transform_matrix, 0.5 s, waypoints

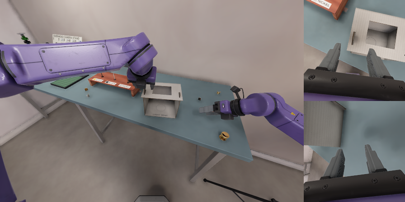R 491 -271 86, 49 51 -71, 17 -85 -50, 47. L 524 33 222, 57 1 -82, -8 -100 -6, 60. Base. Head 0 42. Camera 134 -1 479, 74 0 -67, 0 -100 0
right matrix: 0.857 0.171 0.486 0.491 -0.121 -0.850 0.512 -0.271 0.501 -0.498 -0.708 0.086; gripper: 0.047
left matrix: 0.817 -0.078 0.572 0.524 -0.099 -0.995 0.005 0.033 0.569 -0.061 -0.820 0.222; gripper: 0.060
base: 0.000 0.000 0.000
head: 0.000 0.732

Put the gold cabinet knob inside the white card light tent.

right matrix: 0.637 0.519 0.570 0.390 0.320 -0.851 0.417 -0.350 0.701 -0.083 -0.709 0.075; gripper: 0.060
left matrix: 0.826 -0.011 0.563 0.467 -0.014 -1.000 0.000 0.157 0.563 -0.008 -0.826 0.227
head: 0.001 0.730
